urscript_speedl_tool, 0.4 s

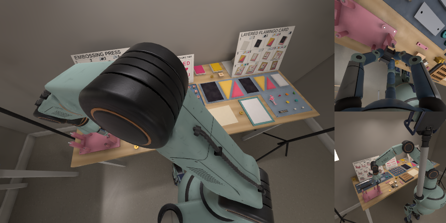R -307 544 198, 6 99 11, 97 -9 22, 18, tips 0 -25 148, 10 9 147, -10 9 147. Base. Camera 694, 0 88 48, 100 0 0

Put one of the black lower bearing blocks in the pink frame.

speedl(in_tool([-0.003, -0.003, 0.025, 0.00, 0.00, 0.00]), a=5)
rq_move(249)
set_thumb([0.000, 0.000, 0.000])
set_index([0.000, 0.000, 0.000])
set_middle([0.000, 0.000, 0.000])
set_base([0.000, 0.000, 0.000])
